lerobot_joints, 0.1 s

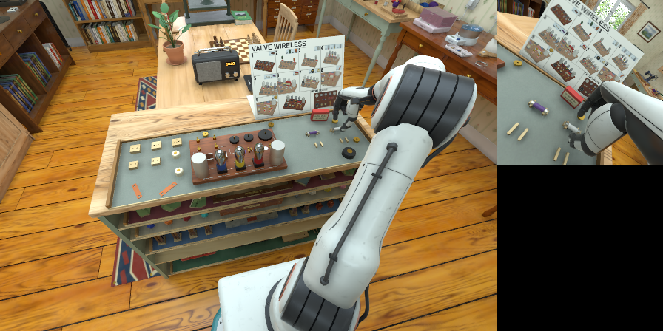R joints 44 33 85 32 47 -85, 646 -390 59, 5 3 -100, 100 0 5, 26, tips 22 33 177, 22 99 178, 9 62 105, -14 57 94, -31 56 85. Torso joints 461. Base. Camera 16 137 673, 62 -14 -77, -23 -97 0
{"j1.pos": 43.7, "j2.pos": 33.5, "j3.pos": 85.0, "j4.pos": 32.5, "j5.pos": 47.5, "j6.pos": -85.0, "grip.pos": 19, "thumb_x.pos": 21.6, "thumb_y.pos": 33.2, "thumb_z.pos": 176.8, "index_x.pos": 21.6, "index_y.pos": 99.3, "index_z.pos": 178.0, "middle_x.pos": 9.2, "middle_y.pos": 62.0, "middle_z.pos": 105.3, "ring_x.pos": -14.0, "ring_y.pos": 57.1, "ring_z.pos": 93.8, "little_x.pos": -30.7, "little_y.pos": 55.8, "little_z.pos": 84.8, "t1.pos": 461.3, "forward.pos": 0.0, "left.pos": 0.0, "turn_left.pos": 0.0}

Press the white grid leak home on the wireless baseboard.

{"j1.pos": 43.7, "j2.pos": 33.6, "j3.pos": 85.5, "j4.pos": 33.5, "j5.pos": 46.7, "j6.pos": -85.5, "grip.pos": 19, "thumb_x.pos": 21.7, "thumb_y.pos": 33.1, "thumb_z.pos": 176.9, "index_x.pos": 21.3, "index_y.pos": 99.7, "index_z.pos": 178.0, "middle_x.pos": 9.1, "middle_y.pos": 61.9, "middle_z.pos": 105.4, "ring_x.pos": -14.1, "ring_y.pos": 57.1, "ring_z.pos": 94.2, "little_x.pos": -30.4, "little_y.pos": 55.8, "little_z.pos": 84.9, "t1.pos": 461.3, "forward.pos": 0.0, "left.pos": 0.0, "turn_left.pos": 0.0}
